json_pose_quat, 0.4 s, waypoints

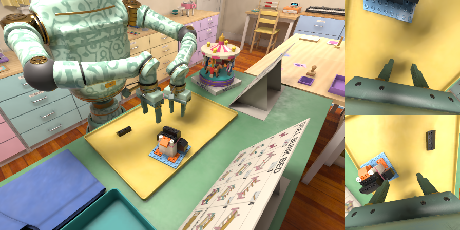R 494 -23 137, 0 1 -100, -100 5 0, 74. L 499 122 72, -1 -1 -100, -97 -23 1, 47. Base. Camera 963 -385 598, -55 56 -62, 72 69 -1
{"right": {"position": [0.494, -0.023, 0.137], "rotation": [0.003, -0.689, 0.725, 0.003], "gripper": 0.074}, "left": {"position": [0.499, 0.122, 0.072], "rotation": [0.004, 0.784, -0.621, 0.000], "gripper": 0.047}, "base": [0.000, 0.000, 0.000]}

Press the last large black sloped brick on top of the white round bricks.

{"right": {"position": [0.447, -0.048, 0.107], "rotation": [-0.003, -0.448, 0.894, 0.004], "gripper": 0.079}}
